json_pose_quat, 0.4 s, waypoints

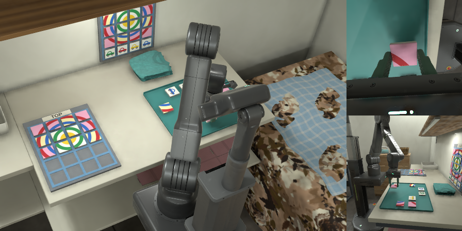R 358 -315 61, 0 0 -100, -100 0 0, 50. Base. Camera -678 526 1473, 57 -37 -74, -47 -88 7
{"arm": {"position": [0.358, -0.315, 0.061], "rotation": [0.001, -0.707, 0.707, 0.000], "gripper": 0.050}, "base": [0.000, 0.000, 0.000]}

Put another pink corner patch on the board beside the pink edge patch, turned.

{"arm": {"position": [0.372, -0.171, 0.077], "rotation": [0.001, -0.593, 0.805, 0.002], "gripper": 0.047}}
